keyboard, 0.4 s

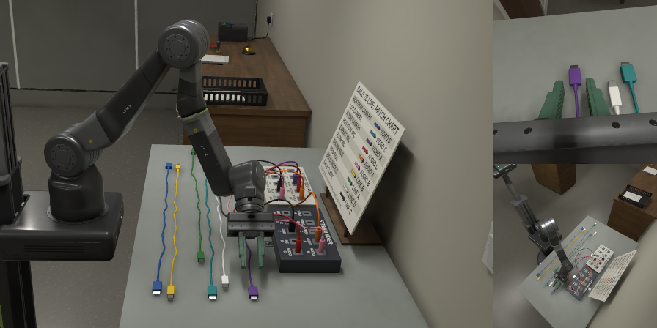R 56 748 1161, 7 62 -79, -100 0 -9, 29. Base. Camera 1664, 2 39 92, 100 -6 0

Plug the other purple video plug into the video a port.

> d1 f2 s9
